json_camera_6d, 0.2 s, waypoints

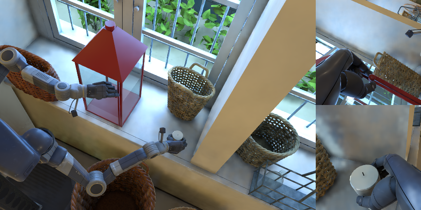R 105 181 1447, 13 -26 96, 96 28 -5, 50, tips 16 13 125, 21 77 125, 4 79 125, -13 77 122, -28 74 109. L -205 -46 1255, 62 5 78, -78 9 61, 4, tips 15 -34 124, 15 -61 125, 6 -44 74, -10 -40 66, -21 -39 59. Camera 1376, 11 -54 -83
{"right": {"position": [0.105, 0.181, 1.447], "rotation": [0.250, -0.925, -0.287, 0.960, 0.275, -0.052], "gripper": 0.050, "thumb": [0.016, 0.013, 0.125], "index": [0.021, 0.077, 0.125], "middle": [0.004, 0.079, 0.125], "ring": [-0.013, 0.077, 0.122], "little": [-0.028, 0.074, 0.109]}, "left": {"position": [-0.205, -0.046, 1.255], "rotation": [0.039, 0.995, -0.093, -0.784, 0.088, 0.614], "gripper": 0.004, "thumb": [0.015, -0.034, 0.124], "index": [0.015, -0.061, 0.125], "middle": [0.006, -0.044, 0.074], "ring": [-0.010, -0.040, 0.066], "little": [-0.021, -0.039, 0.059]}}

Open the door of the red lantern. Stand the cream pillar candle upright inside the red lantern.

{"right": {"position": [0.106, 0.178, 1.441], "rotation": [0.252, -0.924, -0.288, 0.959, 0.278, -0.050], "gripper": 0.036, "thumb": [0.019, 0.055, 0.112], "index": [0.020, 0.055, 0.120], "middle": [0.004, 0.065, 0.121], "ring": [-0.013, 0.071, 0.121], "little": [-0.028, 0.073, 0.109]}, "left": {"position": [-0.209, -0.040, 1.252], "rotation": [0.037, 0.995, -0.094, -0.785, 0.087, 0.614], "gripper": 0.004, "thumb": [0.015, -0.034, 0.124], "index": [0.015, -0.060, 0.126], "middle": [0.006, -0.044, 0.074], "ring": [-0.010, -0.040, 0.066], "little": [-0.021, -0.039, 0.059]}}
